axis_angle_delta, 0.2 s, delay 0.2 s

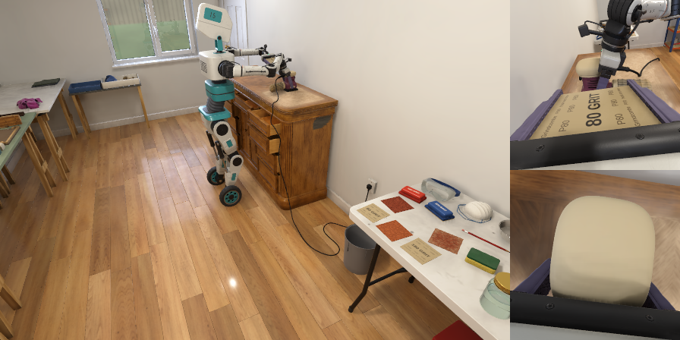R 644 -69 977, 36 -1 -93, -4 -100 0, 98. L 620 111 1125, 11 -94 -31, -99 -12 0, 111. Base. Camera -663 -2269 1669, 34 79 -52, 91 -42 -4

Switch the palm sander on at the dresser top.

right position: 4.7 0.0 -2.2; rotation: 0.20 0.97 -0.14 0.8; gripper: 8.8
left position: 0.3 0.0 -0.2; rotation: -0.09 0.99 -0.13 0.2; gripper: 10.0
base: 0.0 0.0 0.0
